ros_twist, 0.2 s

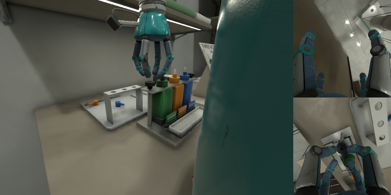R 272 -359 177, 0 0 -100, 11 -99 0, 32, tips 0 -23 123, 23 0 123, 0 23 123, -23 0 123. L 359 397 278, 0 0 -100, 0 -100 0, 126, tips 0 73 123, 73 0 123, 0 -73 123, -73 0 123. Base. Head -60 20. Camera 123 -80 223, 47 -81 -35, -86 -51 0

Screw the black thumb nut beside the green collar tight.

right_twist: {linear: {x: -0.001, y: -0.001, z: 0.000}, angular: {x: -0.01, y: -0.01, z: 2.07}}
right_gripper: {position: 0.032}
right_thumb: {thumb_x: 0.000, thumb_y: 0.000, thumb_z: 0.000}
right_index: {index_x: 0.000, index_y: 0.000, index_z: 0.000}
right_middle: {middle_x: 0.000, middle_y: 0.000, middle_z: 0.000}
right_ring: {ring_x: 0.000, ring_y: 0.000, ring_z: 0.000}
left_twist: {linear: {x: 0.000, y: 0.000, z: 0.000}, angular: {x: 0.00, y: 0.00, z: 0.00}}
left_gripper: {position: 0.126}
left_thumb: {thumb_x: 0.000, thumb_y: 0.000, thumb_z: 0.000}
left_index: {index_x: 0.000, index_y: 0.000, index_z: 0.000}
left_middle: {middle_x: 0.000, middle_y: 0.000, middle_z: 0.000}
left_ring: {ring_x: 0.000, ring_y: 0.000, ring_z: 0.000}
cmd_vel: {linear: {x: 0.000, y: 0.000}, angular: {z: 0.00}}
head: {pan: 0.00, tilt: 0.00}
